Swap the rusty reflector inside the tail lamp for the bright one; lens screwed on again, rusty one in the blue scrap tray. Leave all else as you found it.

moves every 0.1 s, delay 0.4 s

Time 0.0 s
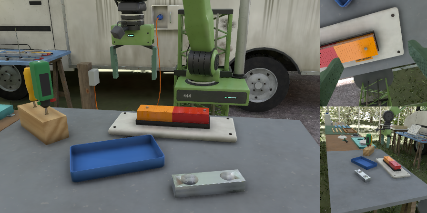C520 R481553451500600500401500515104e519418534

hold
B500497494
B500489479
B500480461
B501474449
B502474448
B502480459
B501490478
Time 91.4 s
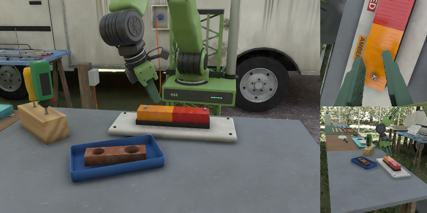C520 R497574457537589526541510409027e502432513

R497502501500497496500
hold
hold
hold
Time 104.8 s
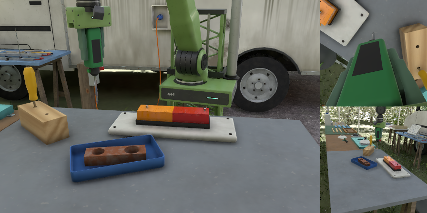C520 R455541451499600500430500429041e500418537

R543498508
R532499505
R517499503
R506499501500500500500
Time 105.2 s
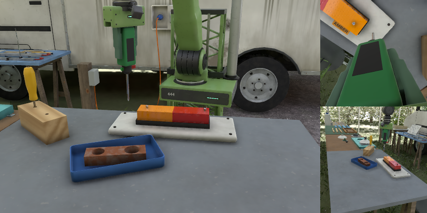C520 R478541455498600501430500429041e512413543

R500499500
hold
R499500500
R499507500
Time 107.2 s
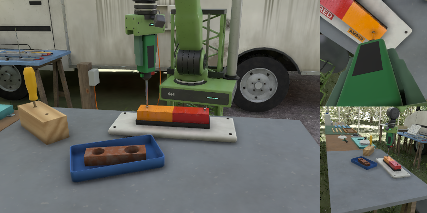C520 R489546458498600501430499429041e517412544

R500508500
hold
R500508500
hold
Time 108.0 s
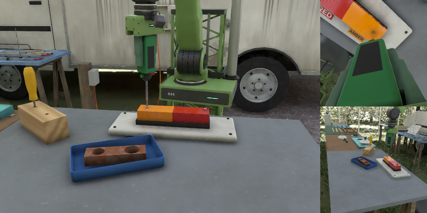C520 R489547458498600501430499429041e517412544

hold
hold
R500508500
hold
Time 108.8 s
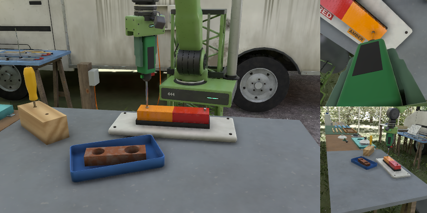C520 R489547457498600501430499429041e517413544

R500508500
hold
hold
hold
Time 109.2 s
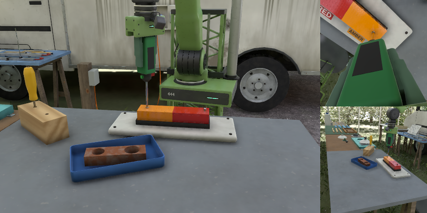C520 R489547457498600501431499428041e517413543

R500505500
R500501500
R500499500500500500500
R500496500500498500500
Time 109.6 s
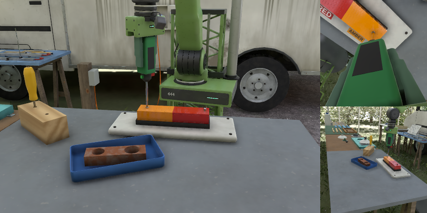C520 R489547457498600501431499428041e517413543

R500493500
R502490500
R516490498
R532490494
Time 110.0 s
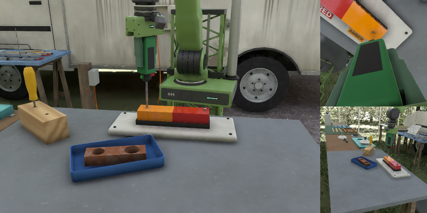C520 R489547457498600501431500427041e517413544

R543490493500501500500
R546492493
R548495492
R549496492501501499500
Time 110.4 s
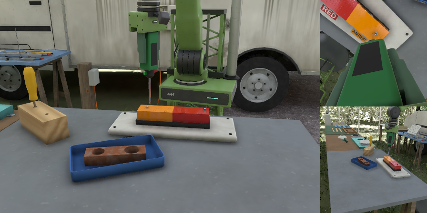C520 R493544457498600501432500427041e519412545

R548497492
R546498493500501500500
R538499494
R527499496
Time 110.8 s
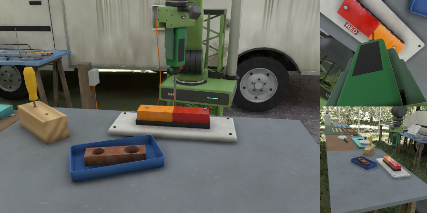C520 R511541454498600501431499427041e527411546

R514500498
hold
hold
hold
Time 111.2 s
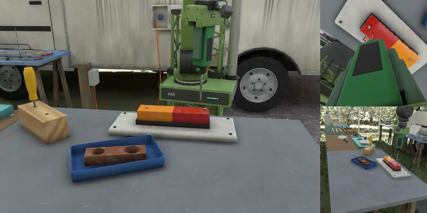C520 R531540451498600502430499428041e535411545

R500507500
R500514500
R500515499
R500509500
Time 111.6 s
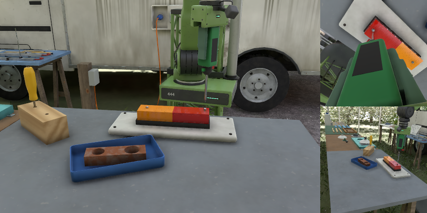C520 R533541451498600502430500428041e536411544

R500507500
R500507500
R500508500
hold
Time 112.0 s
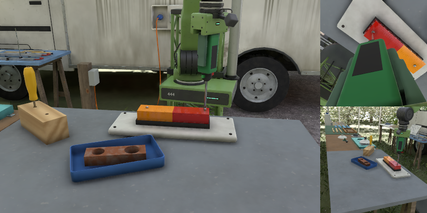C520 R533545451498600502430500428041e536412542

hold
hold
R500508500
hold
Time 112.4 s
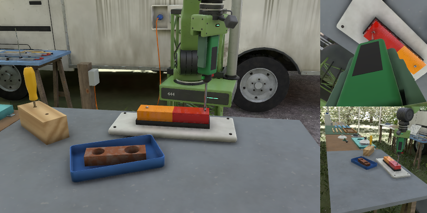C520 R533546451498600501430500428041e536412541

R500509500
hold
hold
hold
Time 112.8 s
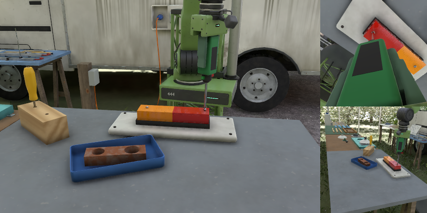C520 R533546451498600501430499428041e536412541

hold
hold
R500509500
hold
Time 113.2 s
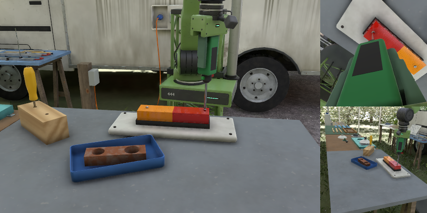C520 R533547451498600501430499428041e536412541

hold
hold
hold
R500509500
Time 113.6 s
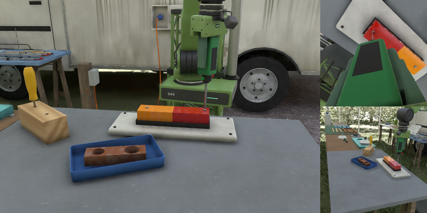C520 R533547451498600501430499428041e536412541

hold
hold
hold
hold
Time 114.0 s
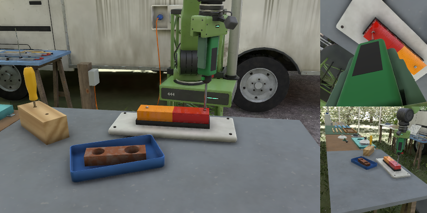C520 R533547451498600501430499428041e536412541

hold
hold
R500508500
hold
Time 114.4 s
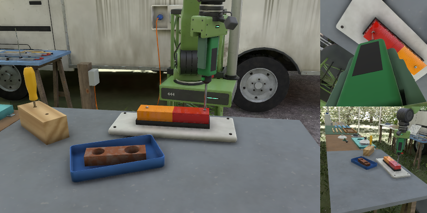C520 R533547451498600501430499428041e536413541

hold
hold
hold
hold
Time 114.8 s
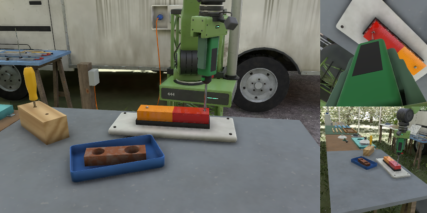C520 R533547451498600501431500428041e536413540

hold
R500504500
R500501500
R500499500500501499500
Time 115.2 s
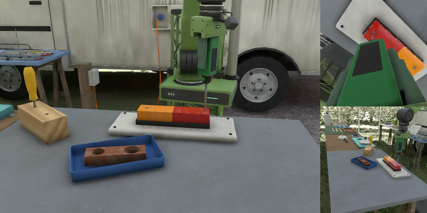C520 R533547451498600501431500427041e536413540

R500496500500499499500
R500493500
R497489500
R482489499500500500500
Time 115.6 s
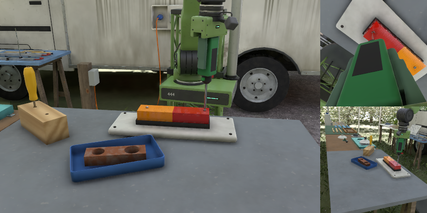C520 R533547451498600502431500427041e536413541

R464491498
R452493497
R448496497
R447498497500501501500
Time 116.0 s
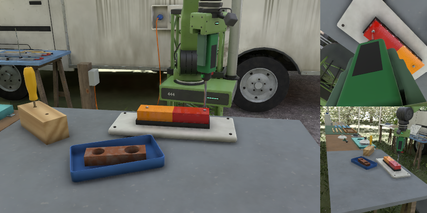C520 R532545451499600502432500427041e536412542

R446498497
R447499498
R447499497
R447499497
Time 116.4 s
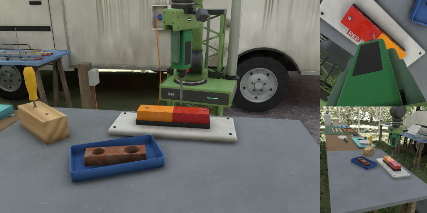C520 R515542449499600502432501427041e528412542

R447498497500501500500
R447499497
R447499497
R447499497
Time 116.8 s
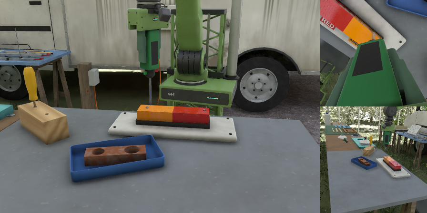C520 R489542448499600502431500427041e518414539

R446498497
R447499497500501501500
R447499497
R447499497
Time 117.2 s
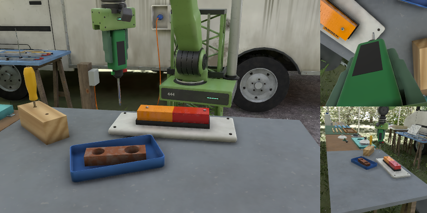C520 R467541446499600502431501428041e508417536

R447498497
R447499497
R449499497500501500500
R458500498
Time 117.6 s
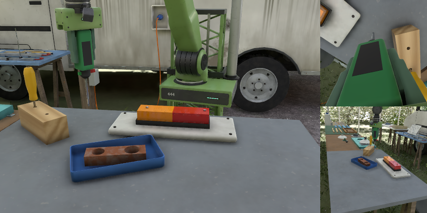C520 R444541445499600502430501428041e496422532

R469499499
R484499499
hold
hold
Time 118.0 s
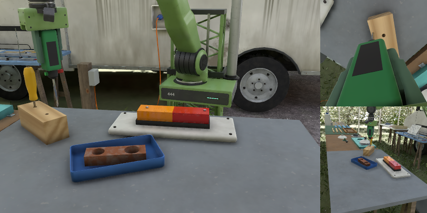C520 R422541444499600502429501429041e483428528

hold
R500513499
R500526499
R499535499
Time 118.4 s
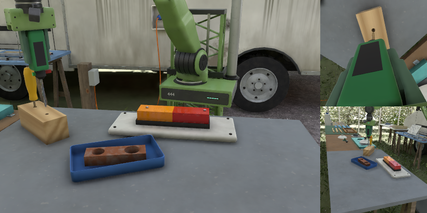C520 R416541443499600502430501429041e479430527

R500533501
R500530500
R500526500
R500517500
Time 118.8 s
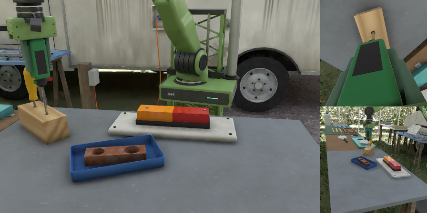C520 R416549443499600502430501429041e477432525

R500507500
R500502500
hold
hold
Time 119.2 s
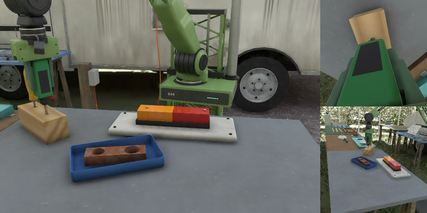C520 R416561443499600502430501429041e474436521

R500500500499500500528
hold
hold
R500500500500500501500
hold
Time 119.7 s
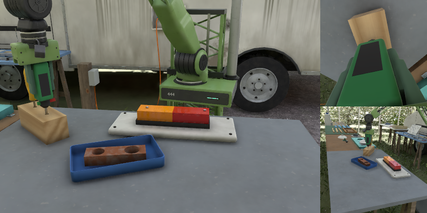C520 R416563443499600502429501429041e474437520

hold
hold
hold
hold
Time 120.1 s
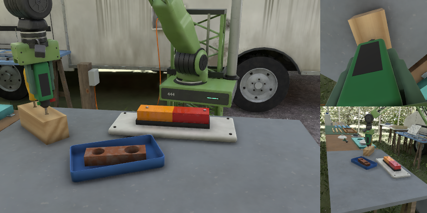C520 R416563443499600502429500429041e474437520

hold
R500489500
R500476500
R500461500
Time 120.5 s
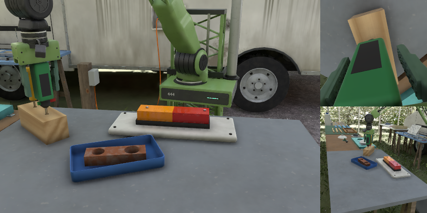C520 R416563443498600502429500429069e474436520

R500454499
R500451500
R500452500
R500461500
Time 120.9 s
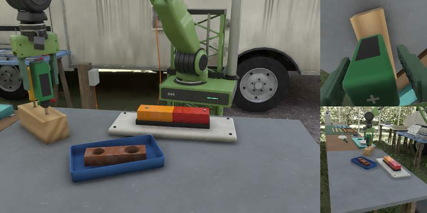C520 R416558443498600502429500429069e475435522

R500472500
R500485500
hold
hold
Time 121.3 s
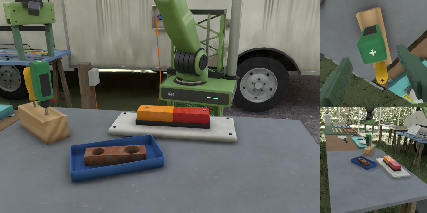C520 R416535443498600502429500429069e479429528

hold
hold
hold
hold
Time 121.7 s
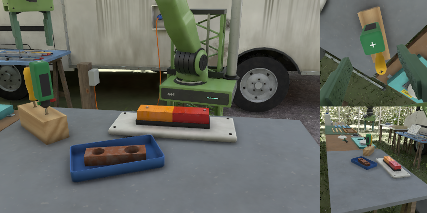C520 R416530443498600502429500429069e481428530

hold
hold
hold
hold
